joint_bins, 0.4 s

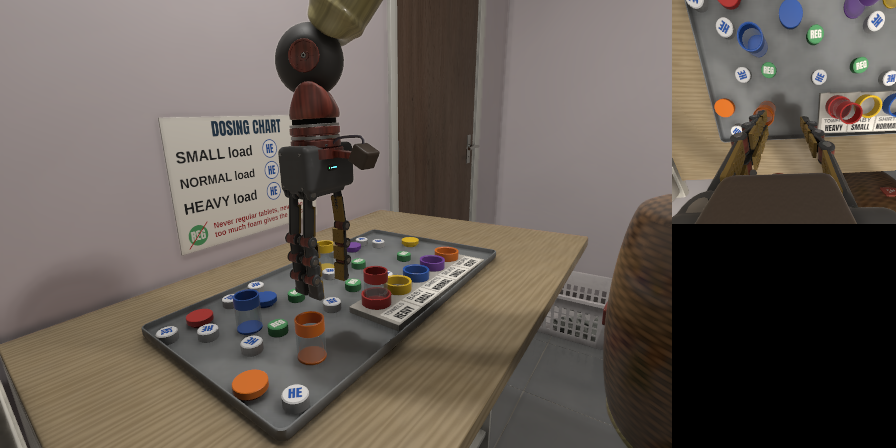R joints -40 22 28 92 -1 38 35, 471 369 115, 0 -1 -100, 9 -100 1, 54. Torso joints 299. Camera 108 681 316, 71 -66 -26, -69 -72 -5

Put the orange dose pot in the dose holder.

119 138 126 117 128 130 136 103 128
